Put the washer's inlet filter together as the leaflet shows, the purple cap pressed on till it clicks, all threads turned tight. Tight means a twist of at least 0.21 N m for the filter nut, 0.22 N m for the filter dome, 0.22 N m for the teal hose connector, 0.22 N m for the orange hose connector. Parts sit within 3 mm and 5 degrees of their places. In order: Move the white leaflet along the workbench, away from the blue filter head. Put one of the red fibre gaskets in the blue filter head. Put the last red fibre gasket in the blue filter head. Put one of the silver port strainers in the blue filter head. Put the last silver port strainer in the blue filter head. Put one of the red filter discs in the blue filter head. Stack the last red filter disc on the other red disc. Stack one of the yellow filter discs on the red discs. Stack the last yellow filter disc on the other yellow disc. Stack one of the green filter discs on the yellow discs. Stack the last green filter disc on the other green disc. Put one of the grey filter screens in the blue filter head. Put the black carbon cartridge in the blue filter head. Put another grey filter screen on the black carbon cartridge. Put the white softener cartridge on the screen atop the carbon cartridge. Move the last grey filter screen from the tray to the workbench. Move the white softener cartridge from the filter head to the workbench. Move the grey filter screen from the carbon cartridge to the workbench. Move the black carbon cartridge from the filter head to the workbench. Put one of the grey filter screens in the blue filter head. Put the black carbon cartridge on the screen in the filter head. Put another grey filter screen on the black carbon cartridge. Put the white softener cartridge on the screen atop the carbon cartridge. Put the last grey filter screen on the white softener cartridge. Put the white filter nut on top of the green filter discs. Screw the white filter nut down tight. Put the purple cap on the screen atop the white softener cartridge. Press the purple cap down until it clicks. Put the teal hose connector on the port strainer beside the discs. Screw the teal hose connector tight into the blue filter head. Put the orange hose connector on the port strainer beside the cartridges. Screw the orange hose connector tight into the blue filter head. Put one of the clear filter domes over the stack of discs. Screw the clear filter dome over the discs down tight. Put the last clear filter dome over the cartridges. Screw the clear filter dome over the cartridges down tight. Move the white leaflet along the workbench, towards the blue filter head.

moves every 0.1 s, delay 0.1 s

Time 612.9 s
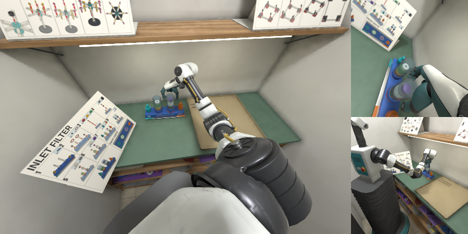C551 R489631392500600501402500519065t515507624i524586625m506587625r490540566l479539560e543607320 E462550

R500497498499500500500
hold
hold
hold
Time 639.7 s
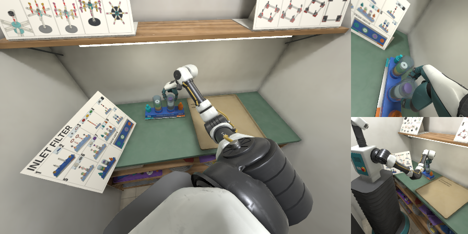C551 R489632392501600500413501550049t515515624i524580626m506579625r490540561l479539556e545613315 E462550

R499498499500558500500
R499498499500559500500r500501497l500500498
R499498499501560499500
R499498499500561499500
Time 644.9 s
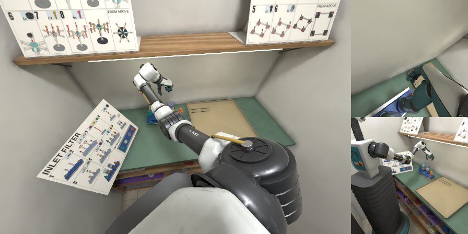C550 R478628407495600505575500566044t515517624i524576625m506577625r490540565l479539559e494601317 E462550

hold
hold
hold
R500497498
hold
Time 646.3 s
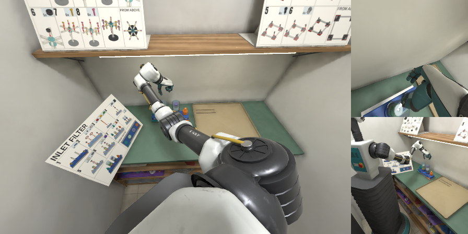C550 R479628407495600505575500566046t515516624i524577625m506578625r490540566l479539560e496601317 E462550

B472477565
B469475570
B467473575
B467473578
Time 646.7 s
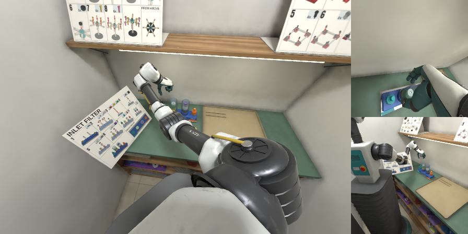C550 R478628407495600505575500566046t515516624i524577625m506578625r490540566l479539560e495601318 E462550

B465471581
B465472580
B466473578
B468473575
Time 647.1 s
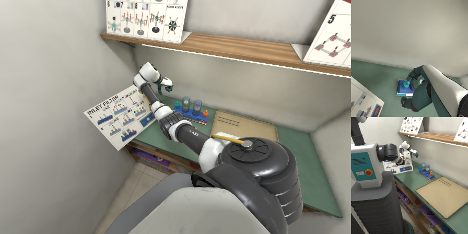C550 R478628407495600505575500566046t515516624i524577625m506578625r490540566l479539560e494601318 E462550

B470475570
B471477565
B474480559
B478483549
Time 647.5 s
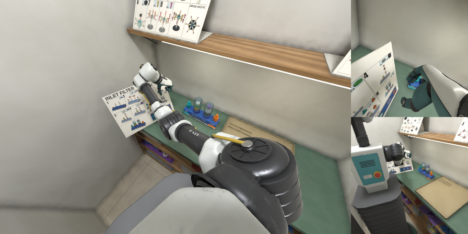C550 R478628407495600505575500566046t515516624i524577625m506578625r490540566l479539560e494601318 E462550

B482486540
B487490531
B491494520
B496497509
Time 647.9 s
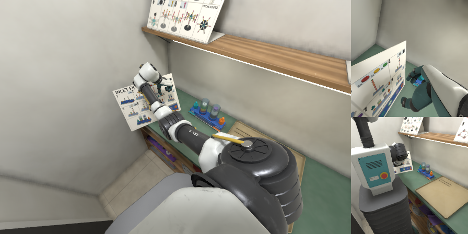C550 R477628407495600505575500566046t515516624i524577625m506578625r490540566l479539560e493601317 E462550

hold
hold
hold
hold
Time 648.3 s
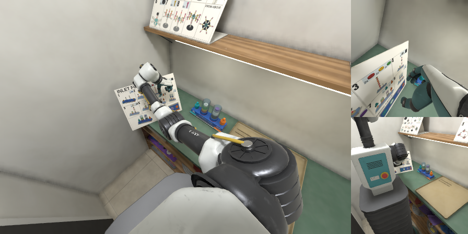C550 R478628407495600505575500566046t515516624i524577625m506578625r490540566l479539560e494601317 E462550

hold
hold
hold
hold
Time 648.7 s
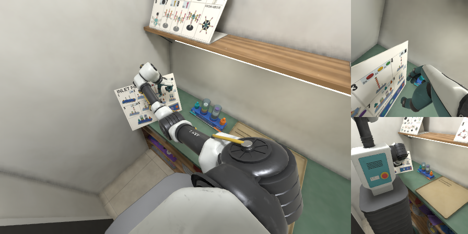C550 R478628407495600505575500566046t515516624i524577625m506578625r490540566l479539560e494601317 E462550

R498485499501493501500
R495472500503486502500
R492465501504481504500
R489469502503480504500
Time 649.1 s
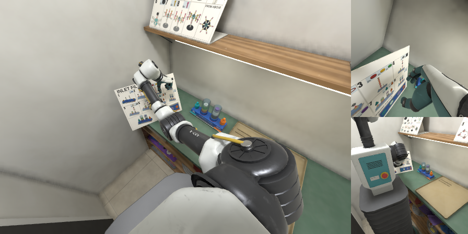C550 R477622407493600506566500575046t515516624i524577625m506578625r490540566l479539560e495602317 E462550

R486473503503479504500
R484477504503480504500
R482480505503480504500
R481483505502480505500
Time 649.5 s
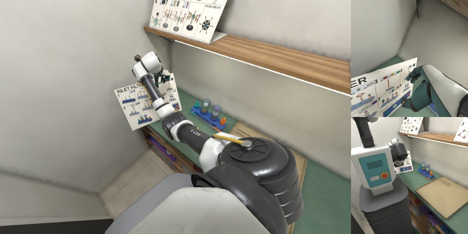C550 R470611410485599507540500592046t515516624i524577625m506578625r490540566l479539560e497601318 E462550

R480485505502480505500
R480486505502480505500
R479488506501480505500
R479490506501479505500
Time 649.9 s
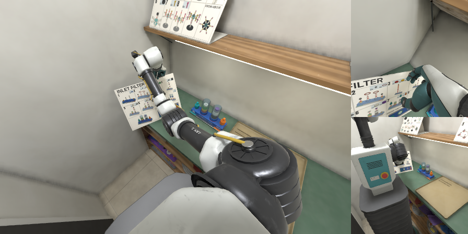C550 R463607412478597504517500599046t515516624i524577625m506578625r490540566l479539560e497599320 E462550

R479492506500480505500
R480494506500480506500
R481495506500480506500
R482497505500480506500
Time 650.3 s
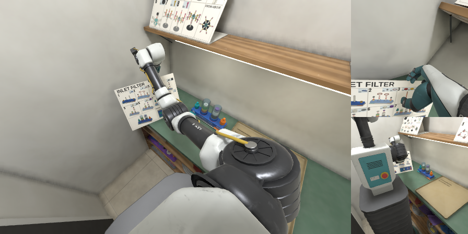C550 R454605415471596496489500599046t515516624i524577625m506578625r490540566l479539560e498594324 E462550

R484498505499480505500
R486499504499480505500
R489502503499480505500
R493504502499481505500
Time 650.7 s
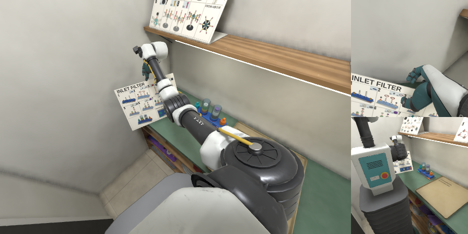C550 R447605417467593485459500591046t515516624i524577625m506578625r490540566l479539560e499584329 E462550

R497502501499488503500
R498500499
R499499497500499500500
hold
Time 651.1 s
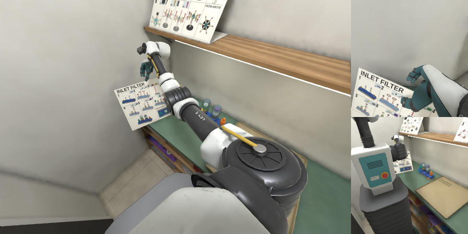C550 R446606417466592480449500586046t515516624i524577625m506578625r490540566l479539560e499579331 E462550

hold
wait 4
R501497498
hold
hold
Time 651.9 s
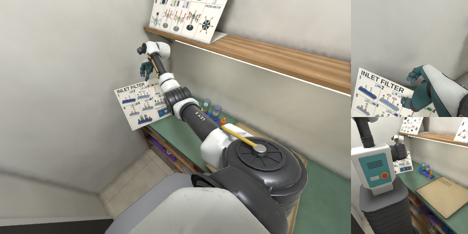C550 R446606417466592480449500586046t515516624i524577625m506578625r490540566l479539560e500580331 E462550

hold
R499509499t500503500i500499500m500499500
R499519500t500509499i500496500m500496500r500500498l500500498
R498525500t500504500i500498500m500499500r500500499l500500499
R498521501t501509498i500495499m500495499r500500498l500500498
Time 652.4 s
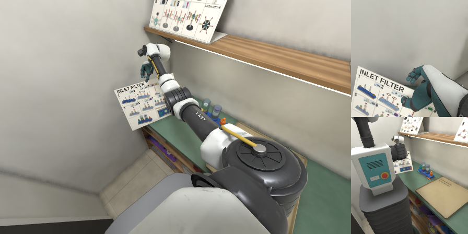C550 R446611418466592480449500586038t515522624i524575625m506575625r490540565l479539559e499580331 E462550

R498516500t500496500i500501500m500500501r500500501l500500501
R499511499t500495501m500501501
R499506498
R500502498m500501500
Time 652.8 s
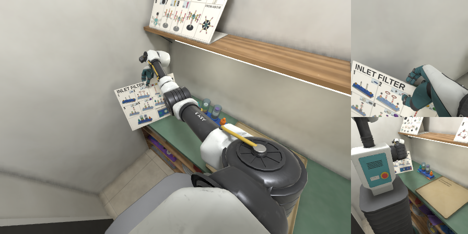C550 R445618418466592480449500586040t515520624i524575625m506575626r490540566l478539560e499580331 E462550

R500499498
hold
hold
Rt500506500i500495500m500494500
hold
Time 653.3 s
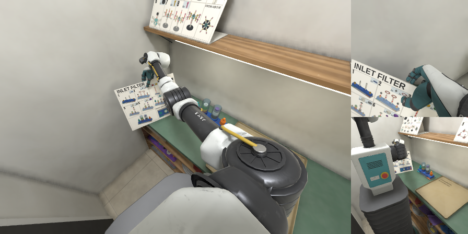C550 R445619418466592480449500586040t515519625i524574625m506574626r490540566l478539560e499580331 E462550

Rt500506500i500495500m500494500
Rt500505500i500495500m500494500
Rt500505500i500495500m500494500
Rt500505500i500495500m500494500
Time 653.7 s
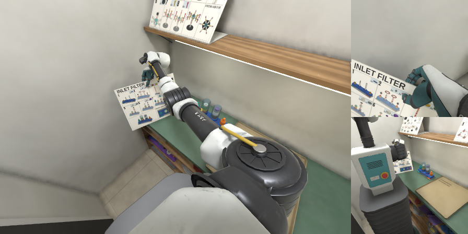C550 R445619418466592480449500586027t515526625i524568625m506567626r490540566l478539560e499580331 E462550

Rt500505500i500495500m500494500
Rt500505500i500495500m500494500
Rt500505500i500495500m500494500
Rt500505500i500495500m500494500
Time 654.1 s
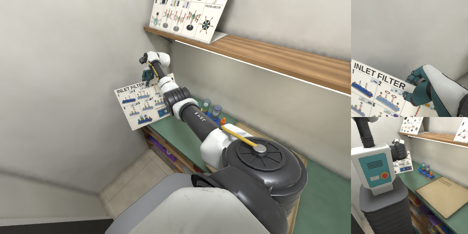C550 R445619418466592480449500586012t515533625i524561625m506558626r490540566l478539560e499580331 E462550

Rt500505500i500495500m500494500
Rt499506500i500495500m500494500
Rt499506500i500495500
Rt500502499i500498499m500498499
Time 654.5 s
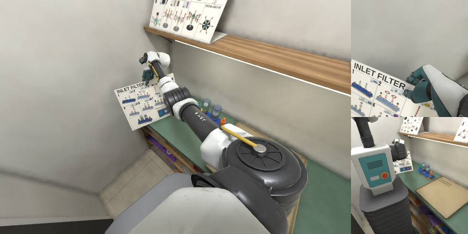C550 R445619419466592480449500586003t515537625i524557626m506553626r490540566l478539560e499580331 E462550

Rt501508497i499496498m499496497r500500499l501500499
Rt501515494i498493497m499493496r500500497l501500497
Rt502518493i498491497m499492495
Rr500500497l501500497
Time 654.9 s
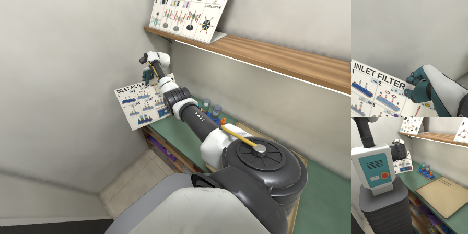C550 R445619418466592480449500586000t515539624i524556625m506552626r490540564l479539558e499580331 E462550

R502495495i498491497m500491496r500500497l501500497
R506491488t501516494
R510488481r500500497l500500498
R512486477l500500498
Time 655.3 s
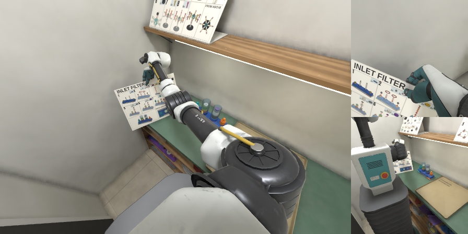C551 R447618416467592480449500586000t516539624i524555625m507552626r490540561l479539555e500583330 E462550

R514486475r500501497l500501498
R514487473
R514487472
R514486473m498491495r500501499l500501499
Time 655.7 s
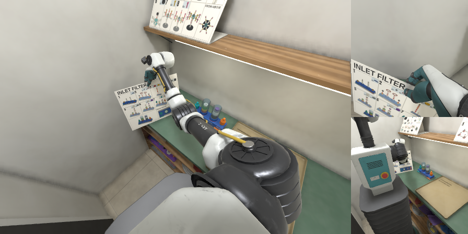C550 R452613407466592481450500586000t516539624i523554625m508551626r490541558l479540552e507596326 E462550

R513485473500501500500
R510483474500504500500
R508485473499507500500i499495497r499501499l500501499
R507489471499510500500
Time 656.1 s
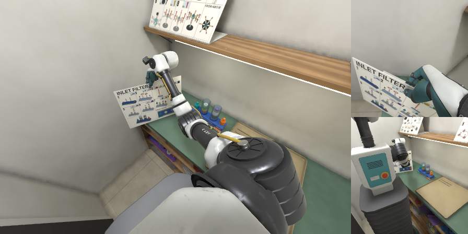C550 R457608397466592482453499588000t515539624i523553625m507551625r490541557l478541552e513605322 E462550

R508494468499512500500
R508496467500514500500
R509497468500515500500
R510498468500516500500
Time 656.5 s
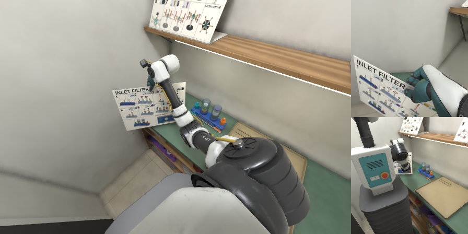C550 R461607385462592489471499596000t515539624i523554624m507551625r490542556l478542551e515615313 E462550

R511498469500518500500
R513498470499520500500
R514497473499521499500
R515498477500521499500
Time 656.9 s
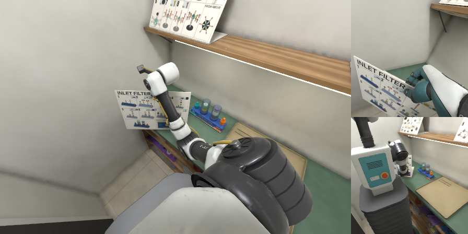C550 R466607374460592499497500600000t515539624i523554624m507551625r490542556l478542551e511622302 E462550

R516498481500521499500
R517498486500521500500
R518498492500522500500
R518498497500522499500
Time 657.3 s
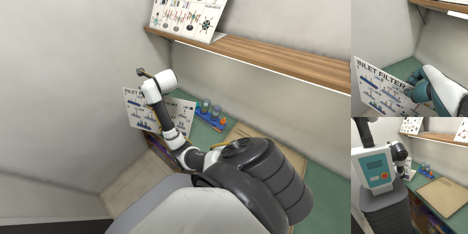C550 R472607369461592509522500598000t515539624i523554624m507551625r490542556l478542551e506624295 E462550

R518498501499521499500
R519498505500520499500
R518498508500518499500
R515498509500515499500t502517493i499495499r500501499
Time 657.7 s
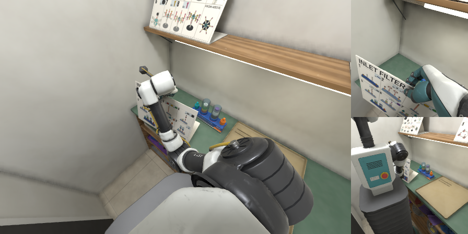C550 R480607371466592519548500588000t515539624i523554624m507551625r490542556l478542551e504625293 E462550

R512499508500512500500
R510500507500509500500
R507502505500506500500
R505504503
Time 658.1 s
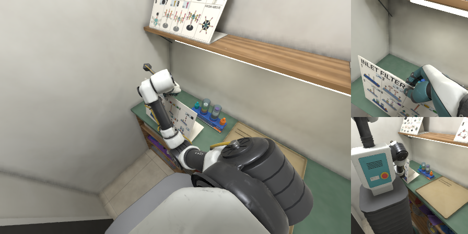C550 R485608375469592524562500579000t516540624i523555625m507551625r490543556l478542551e506624296 E462550

R504506503
R506506506
R509505509
R512505512
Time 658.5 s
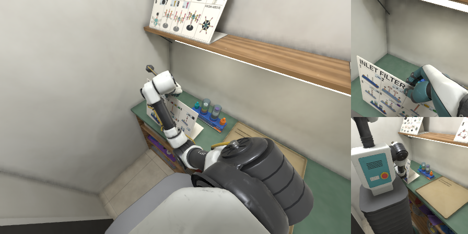C550 R487611378469592524562500578000t516540624i523555625m507551625r490543556l478542551e511625298 E462550

R513505514
R513505514
R513506514t500516494i499493498
R512506514
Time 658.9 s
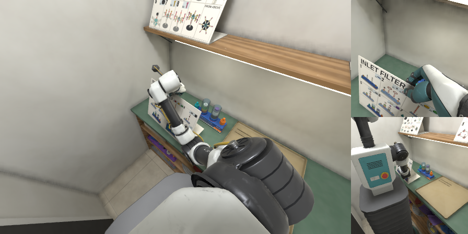C550 R492614384469592524562500578000t516540624i524556626m507551625r490543556l478542551e520624302 E462550

R511507514
R511507513
R510507512
R509507511
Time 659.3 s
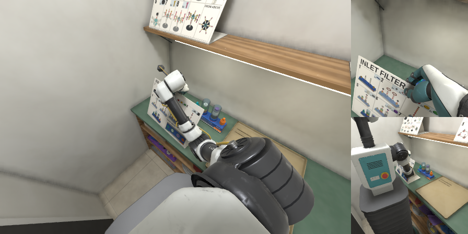C550 R497617390469592524562500578000t516540624i524556626m507551625r490543556l478542551e528623305 E462550

R506504508
hold
R500499500
hold
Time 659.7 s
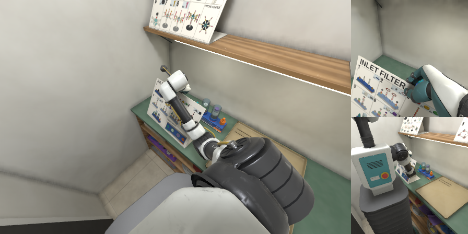C550 R498619393469592524562501578000t516540624i524556626m507551625r490543556l478542551e531622306 E462550

hold
R499499499t499508497i499495498m499496497
Rt499500500i500499500m500499500
Rt500498500i500502500m500502500
Rt500496500i500504500m500504500
Rt500489500i500510499m500513499r500499502l500499501
Rt499479500i501517499m500525499r500498506l501497503
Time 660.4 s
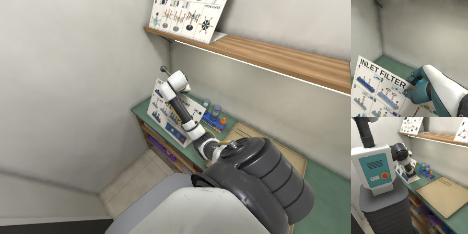C550 R498619393469592524562500578010t516535624i524562626m507557625r490542556l478542551e531623305 E462550

Rt499484500i499518498m500520499r500499504l500499504
Rt499491500i499508499m500509500l500499503
Ri499501500r500499505l501499505
Ri500497501r500499505
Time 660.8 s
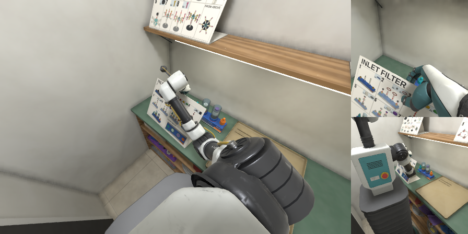C550 R498619393469592524562500578042t515519624i524576625m507576625r490541561l478539556e531623306 E462550

R500490499r500499505l501500504
R500474498r500500502
R500467496503496499500
R499473493506489498500
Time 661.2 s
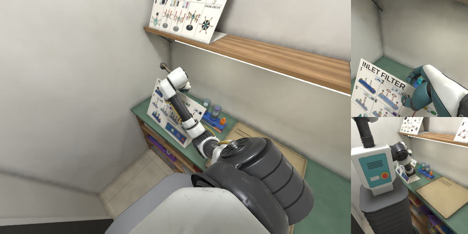C550 R498612392469592525561499579041t515519624i524574626m507575625r490540566l479539560e530620308 E462550

R500484488507483496500
R500488482507481494500
R500490478506481493500
R499490476505481492500
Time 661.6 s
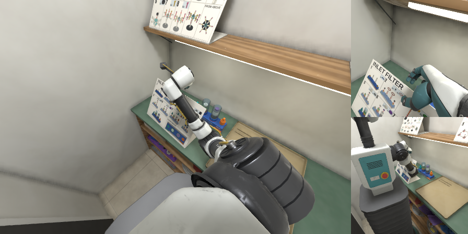C550 R498607388469592526543489590041t515519624i524574626m507575625r490540566l479539560e537621307 E462550

R498491475504481491500
R498492474502481490500
R498493474500481489500
R498493474498482489500
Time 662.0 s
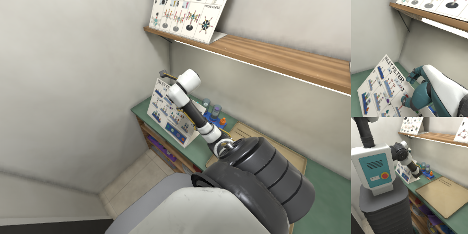C550 R499604378475594523517481597041t515519624i524574626m507575625r490540566l479539560e547621305 E462550

R498493475497483489500
R497494477496483489500
R497494479495483489500
R497495482493483489500
